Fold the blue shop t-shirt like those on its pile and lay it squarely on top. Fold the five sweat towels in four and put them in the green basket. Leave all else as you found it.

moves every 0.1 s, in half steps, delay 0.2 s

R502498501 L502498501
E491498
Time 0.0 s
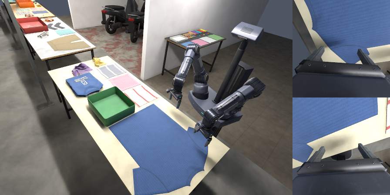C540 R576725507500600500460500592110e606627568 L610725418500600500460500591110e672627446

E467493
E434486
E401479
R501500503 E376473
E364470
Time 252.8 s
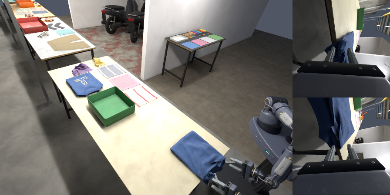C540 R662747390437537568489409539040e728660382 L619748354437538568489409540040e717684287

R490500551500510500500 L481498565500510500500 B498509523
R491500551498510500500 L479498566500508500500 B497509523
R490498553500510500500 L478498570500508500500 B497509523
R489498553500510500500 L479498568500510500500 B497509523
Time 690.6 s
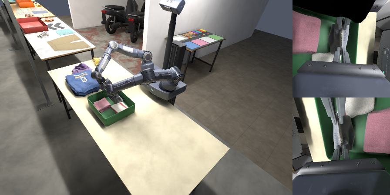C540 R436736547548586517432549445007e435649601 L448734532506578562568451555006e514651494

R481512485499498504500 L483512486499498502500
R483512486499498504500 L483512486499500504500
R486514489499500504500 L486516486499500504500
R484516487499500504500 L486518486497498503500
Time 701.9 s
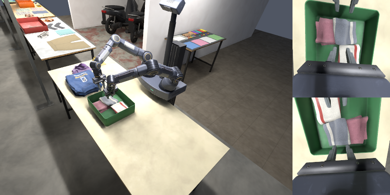C540 R418720536517598488423506437030e440635610 L439721512483594529577494563031e521634499

R504490501497500503500
R504496501499500502500
hold
hold
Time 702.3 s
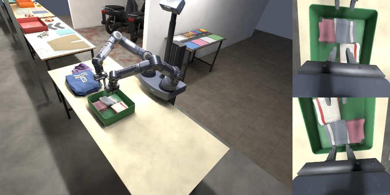C540 R419716537513598484423500437030e441631614 L440716513480595523577501563031e524628501

R500498503502504501500 L504498501500496497500
R498496506503508500500 L509496502498492496500
R495494509504514501500 L513496503497486495500
R493494512506522502503 L517496504495480493503
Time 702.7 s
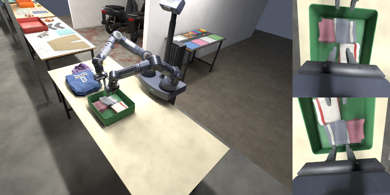C540 R419716537513598484422500437030e442630614 L440716513481595523577500564031e524628501

R493494515507528503500 L520494503493474489500
R493494518507530503505 L522494505492470488504
R492494519507530503500 L523496506493470489500
R492494519509532502506 L523498506493470489500
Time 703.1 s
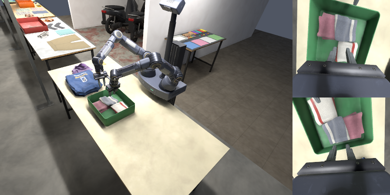C540 R418715540509599486413501450030e443628614 L443715513483597518567498574031e524624505

R496496517510532503500 L525498507493470487500
R497496516510532503508 L523498506493470487504
R496496517510532503500 L525498507492470488500
R499496517507530503500 L524498509492470488500
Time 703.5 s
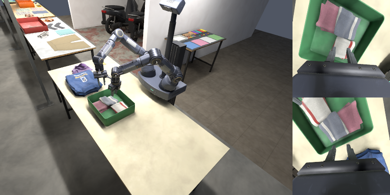C540 R416714544505599491404502471036e446625613 L448715515489599509548497587035e524620511

R502498517507530503500 L522498510492470488500
R503498515509532502500 L521500512493468489500
R503498513506532502500 L520500511496468492500
R506498512504532501503 L520500511498468496503
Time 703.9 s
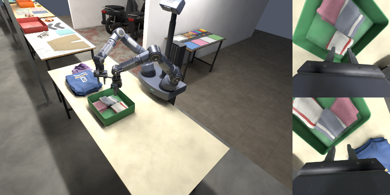C540 R415714547501600497400501494038e448622612 L452715516497600502527499596039e523617517

R508498512502534501500e502496504 L520500513500466500500
R510500513500532500500e502496507 L519502515500466500500
R512502514500532500500 L517506514500468500500
R512502514500532500500 L517508514500466500500
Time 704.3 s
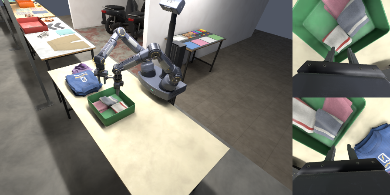C540 R416714550500600500402500519038e450620612 L456715519500600500503500600042e523615522

R513502516500534500500 L517508514502466501500
R516502515500534500500 L517508514502466501500
R517504517500532500500 L517510514500466500500
R517504517500532500503 L517512514500468500503
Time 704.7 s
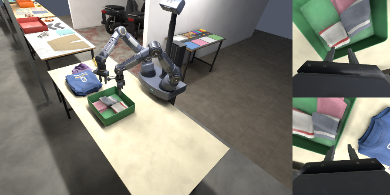C540 R417714553500600500409500542041e452618613 L459717522500600500478500598042e524613525

R517506517500534500500 L516512518500468500500
R519506515500532500500 L516512515500466500500
R519506515500528500500 L516512515500470500500
R517504514500524500500 L511512512500474500500
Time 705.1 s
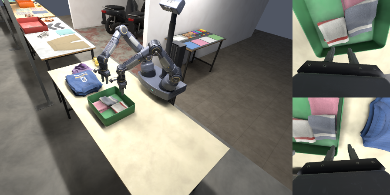C540 R420716556500600500420500560041e454615614 L462719525500600500458500591042e524612529

R514502508500518500500 L510508510500482500500
R509502505500512500500 L508504506500488500500
R506500502500506500500
hold
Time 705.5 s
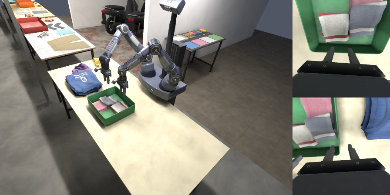C540 R424717559500600500435500576044e456613615 L464722528500600500439500579045e523612532

hold
hold
B499498500
B497492500
B493484500
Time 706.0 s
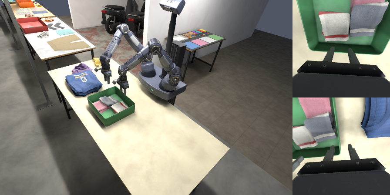C540 R424717560500600500437500577044e457613615 L464722528500600500437500577045e523612532

B490474500
B486466500
B483458500
R500500503 B480452499
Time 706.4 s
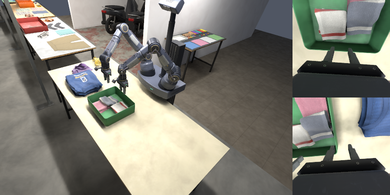C540 R422717565500600500437500577044e455613621 L463722534500600500437500578045e521612539

B478447499
B476441499
B475437500
B474435500
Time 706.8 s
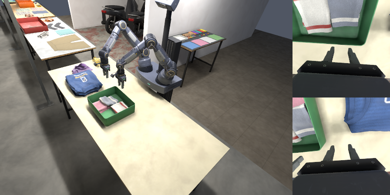C540 R416717586500600500437500578044e449613642 L456722555500600500437500578045e515612559

B473435499
B473434499
B474436499
B475438500
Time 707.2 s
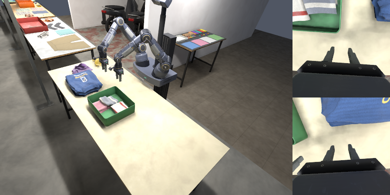C540 R407717615500600500437500578044e440613670 L447722583500600500437500578045e506612587

B476442500
B479448499
B481453499
B484461500
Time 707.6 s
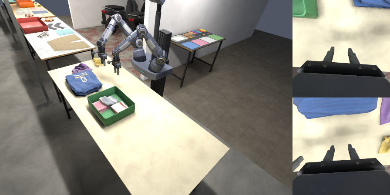C540 R398717643500600500437500578044e431613697 L439722611500600500437500578045e498612614

B487467500
B490475500
B494485500
B497493500
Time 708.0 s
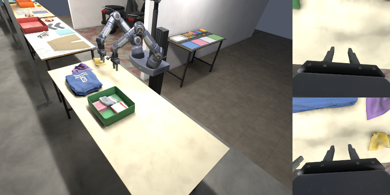C540 R393717661500600500437500578044e426613716 L433722629500600500437500578045e492612633

B499494499
B498487500
B496475500
B494465500
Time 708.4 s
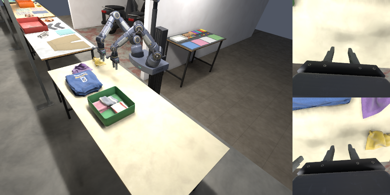C540 R391717665500600500437500578044e424613720 L432722633500600500437500578045e490612637

B492456500
B491447500
B490441500
B489438500
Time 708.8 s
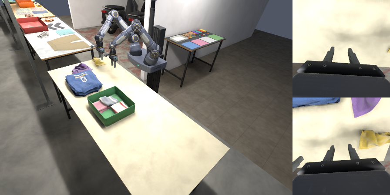C540 R384717678500600500437500578044e417613733 L425722646500600500437500578045e484612650

B489434500
B489433500
B489434500
B489435499
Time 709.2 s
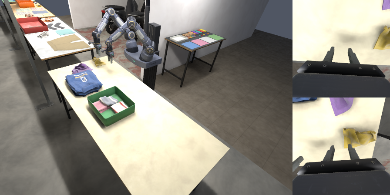C540 R371717701500600500437500578044e404613756 L412722670500600500437500578045e470612673

B489440499
B490446500
B492453500
B494461500
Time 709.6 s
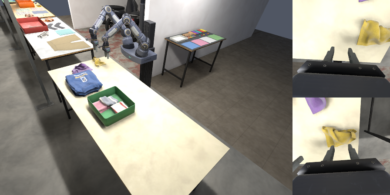C540 R357717726500600500437500578044e390613781 L397722694500600500437500578045e456612698

B495471500
B497482500
B499493500
hold
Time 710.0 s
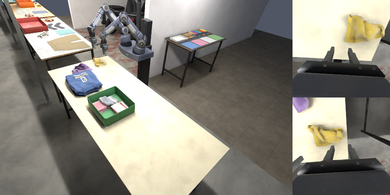C540 R349717740500600500437500578044e382613796 L390722708500600500437500578045e448612713

hold
hold
hold
hold
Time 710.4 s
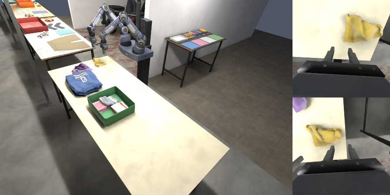C540 R348717742500600500437500578044e381613797 L388722710500600500437500578045e447612714

hold
hold
R503500500500498500500 L504498498500504500500
R501502498500496500500 L505500497500508500500
R502504497500492500500 L508500493500516500500
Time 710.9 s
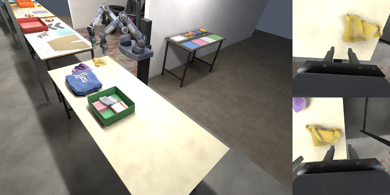C540 R348717743500600500437500578044e381613798 L388722711500600500437500578045e447612714

R501506496500488500500 L512500492500522500500
R501508496500486500500 L513500490500528500500
R499508494500484500500 L513502490500532500500
R502510494500482500500 L513502490502534501500
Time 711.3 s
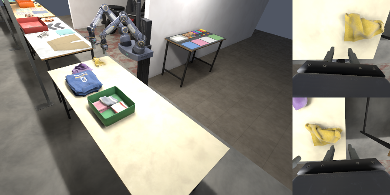C540 R348719742500600500433500574044e380614797 L389722709501600500446500584045e448612712

R502510494500482500500 L511504489502534501500
R501510496499482502500 L509502492500532500500
R501510496499482502500 L509502492499534502500
R501510496502484501500 L509502495499534502500
